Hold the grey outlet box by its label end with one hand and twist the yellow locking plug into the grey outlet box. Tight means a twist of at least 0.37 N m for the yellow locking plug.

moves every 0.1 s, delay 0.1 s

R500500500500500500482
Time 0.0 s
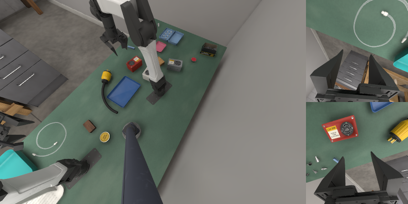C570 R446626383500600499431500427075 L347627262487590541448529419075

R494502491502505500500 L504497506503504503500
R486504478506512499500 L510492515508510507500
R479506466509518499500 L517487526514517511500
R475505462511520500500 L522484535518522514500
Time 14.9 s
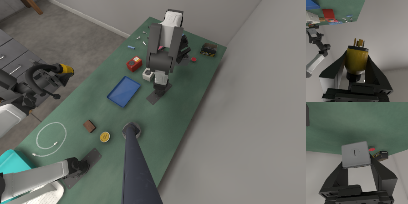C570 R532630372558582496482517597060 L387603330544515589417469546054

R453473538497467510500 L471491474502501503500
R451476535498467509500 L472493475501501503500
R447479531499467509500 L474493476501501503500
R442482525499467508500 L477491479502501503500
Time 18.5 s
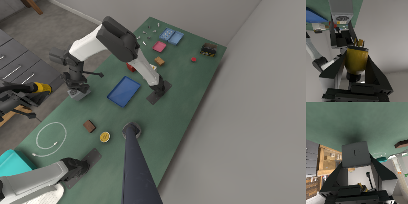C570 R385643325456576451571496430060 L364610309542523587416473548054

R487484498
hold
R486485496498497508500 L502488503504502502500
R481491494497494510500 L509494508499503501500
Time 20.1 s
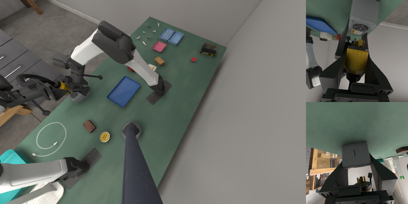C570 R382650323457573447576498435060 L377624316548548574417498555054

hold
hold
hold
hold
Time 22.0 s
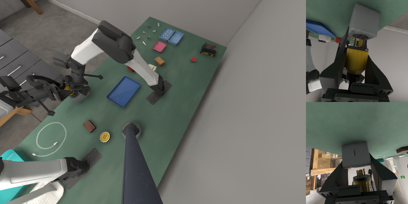C570 R382650324457573447576497435060 L378630317547550573416499554054

L506502506
L506504505
L506507502501502500500
L507510499499502499500
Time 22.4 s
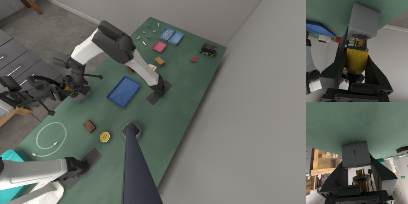C570 R382650324457573447576497435060 L378630318547549574416498555054

L507512498497501499500
L507514497
L507516498496501499500
L507517497494500498500
L507517497
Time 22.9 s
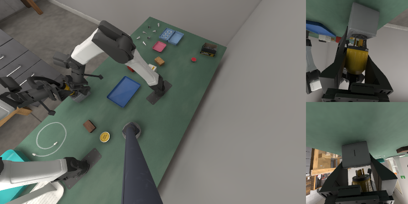C570 R382650324457573447576497435060 L378630318547548574416498555054

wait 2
L507513500494501499500
L507510502495502500500
L507510503
R497502496 L506512503496501500500
L506514503
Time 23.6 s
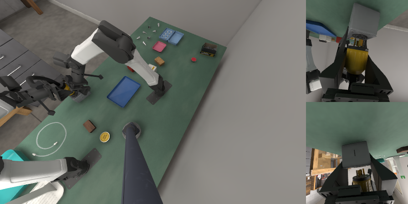C570 R382650324457573447576497435060 L378630318548549573417499555054

L507517502
L507519500495501500500
L507522497
L508524496493500500500
L508526495492500499500
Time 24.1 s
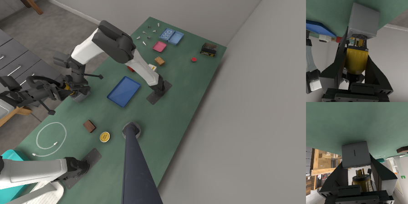C570 R382650324457573447576497435060 L378630318548548573417498556054

L508528495490500499500
L508529495
hold
hold
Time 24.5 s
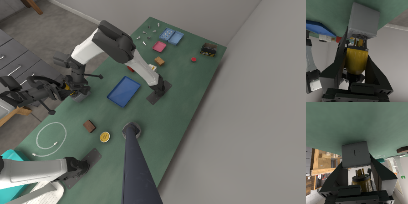C570 R382650324457573447576497435060 L378630318548548573417498556054

L507524497489500500500
L507521498
L507521499
L507524499
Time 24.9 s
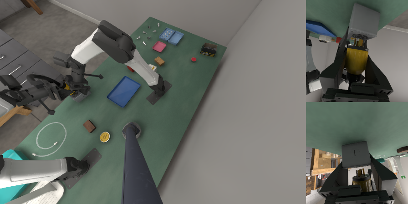C570 R382650324457573447576497435060 L378630318548550572417500556054

L507526499
L507528498492500501500
L508531496
L509533493491499500500
L509536492489499500500
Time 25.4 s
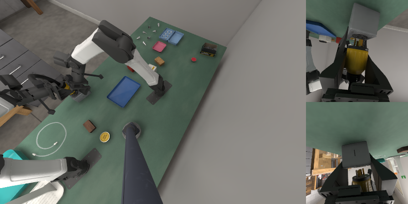C570 R382650325457573447575497434060 L378630319548550572417499556054

L509538491487499499500
L509539490486499499500
L508540490
L508540490485499499500
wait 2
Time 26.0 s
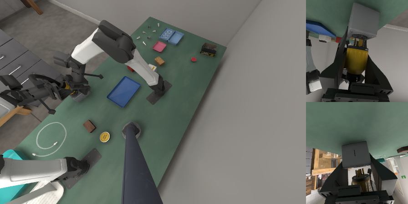C570 R382650325457573447575497434060 L378631319548549573417499556054

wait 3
L507536492484499502500
L507533494483498503500
L507533494484498503500
L508536493
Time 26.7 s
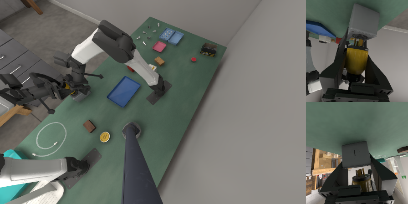C570 R382650325456573447575497434060 L378630319547552571417499555054

L508538493
L508540492
L508543490487499500500
L509545488485499500500
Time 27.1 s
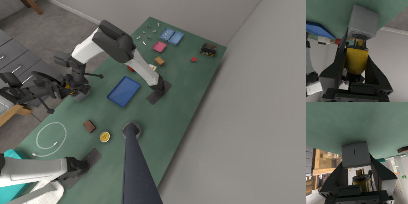C570 R382650325456573447575497434060 L378631319546553571416499555054

L509547486
L509549485483498500500
L509551485482498500500
L508552484481498500500
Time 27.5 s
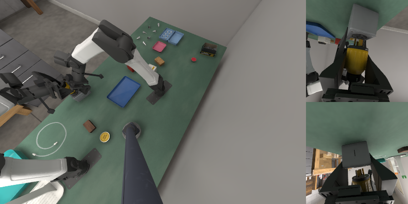C570 R382650325456573447575497434060 L378631320546553571417498555054

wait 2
L508548486480499501500
L509545488479499501500
L508545489
L508547489
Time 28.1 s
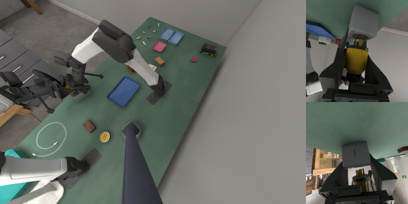C570 R382650326456573447575497434060 L378631320547555569417500556054

L507549488483499502500
L507551487
L508554485
L509556482482498502500
L509559481480498502500
